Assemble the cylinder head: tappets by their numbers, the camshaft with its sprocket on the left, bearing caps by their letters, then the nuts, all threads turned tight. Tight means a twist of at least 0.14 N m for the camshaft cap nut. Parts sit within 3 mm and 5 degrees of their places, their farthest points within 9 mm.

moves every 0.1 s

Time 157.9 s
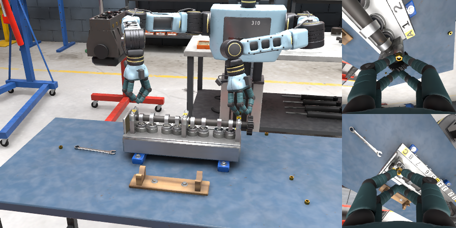C524 R468625562500600500586500552007t519489630i519512630m481505628r481494628e462568639 L563631546523595481566499575011t519514631i519486631m481492629r481507629e624570578

R501511501 L504498509500430500500t500505500i500494500m500493501r500507501
R501511501 L503498510500426500500t500505500m500492502r500509502
R501511501 L501499510500425500500t500503500i500498500m500493502r500508502
R501510501 L500499510500424500500
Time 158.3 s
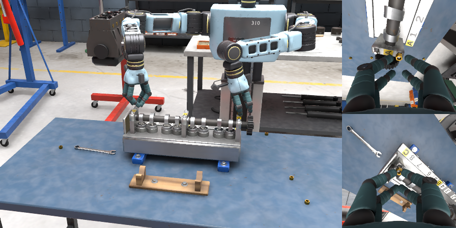C524 R467628562500600500586500552007t519489630i519512630m481505628r481494628e462569639 L564630549529596502495499600022t519519631i519481631m481485630r481515630e618573580

R502508501 L498500509500424499500m500497501r500504501
R502507501 L497500509500424499500
R502505501 L496499507500424499500
R501503501 L495499506500424500500m500499500
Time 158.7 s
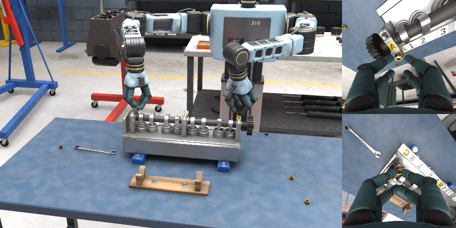C524 R467631562500600500586500552007t519489630i519512630m481505628r481494628e462570638 L562630552517595525417500556022t519519631i519481631m481482631r481518631e617576580

L494499504500424500500
L493499502500424500500
L493499500501424500500
L493499499501424500500e536502494
